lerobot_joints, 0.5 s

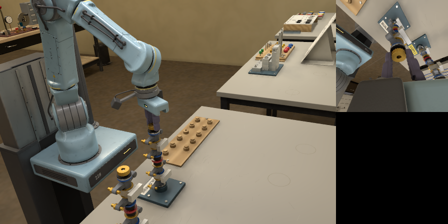R joints 36 9 35 118 -24 63 -78, 437 -32 249, 1 0 -100, 89 -45 1, 27. Torso joints 541. Base. Camera 911 -698 666, -47 77 -43, 87 49 -9
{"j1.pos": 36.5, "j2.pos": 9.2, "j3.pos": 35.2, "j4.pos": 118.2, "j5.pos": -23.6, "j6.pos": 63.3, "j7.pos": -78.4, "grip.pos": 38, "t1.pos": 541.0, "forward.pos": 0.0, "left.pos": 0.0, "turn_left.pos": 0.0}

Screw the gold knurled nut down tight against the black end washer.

{"j1.pos": 30.5, "j2.pos": 9.4, "j3.pos": 30.0, "j4.pos": 117.4, "j5.pos": -23.3, "j6.pos": 63.6, "j7.pos": -41.2, "grip.pos": 24, "t1.pos": 541.0, "forward.pos": 0.0, "left.pos": 0.0, "turn_left.pos": 0.0}
